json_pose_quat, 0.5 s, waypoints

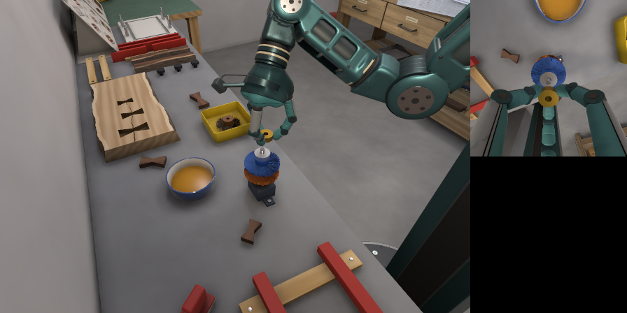R 433 -189 1028, 0 0 -100, -71 -70 0, 25, tips 0 -20 152, 18 10 152, -18 10 152. Base. Camera 609 277 1430, -16 -71 -68, -96 26 -4
{"arm": {"position": [0.433, -0.189, 1.028], "rotation": [0.001, -0.922, 0.388, 0.000], "gripper": 0.025, "thumb": [0.000, -0.020, 0.152], "index": [0.018, 0.010, 0.152], "middle": [-0.018, 0.010, 0.152]}, "base": [0.000, 0.000, 0.000]}

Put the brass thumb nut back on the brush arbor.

{"arm": {"position": [0.440, -0.190, 1.008], "rotation": [0.000, -0.922, 0.388, 0.000], "gripper": 0.010, "thumb": [0.000, -0.004, 0.144], "index": [-0.002, -0.001, 0.140], "middle": [0.001, 0.000, 0.141]}}
